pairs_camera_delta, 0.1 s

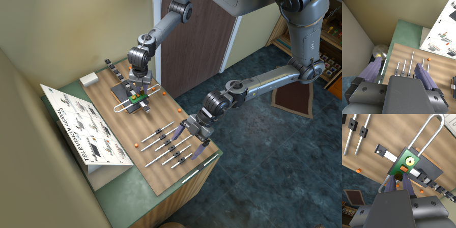R -138 -114 1048, -4 54 84, -99 -14 4, 21. L 51 123 825, -50 77 39, -68 -63 37, 94. Base. Camera 967, 4 -54 -84

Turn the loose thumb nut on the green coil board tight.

R: position x=+0 y=+0 z=+0 rotation rx=+0.0 ry=+0.1 rz=+0.1 grip=-21 | base forward=+0 left=+0 turn_left=+0.0
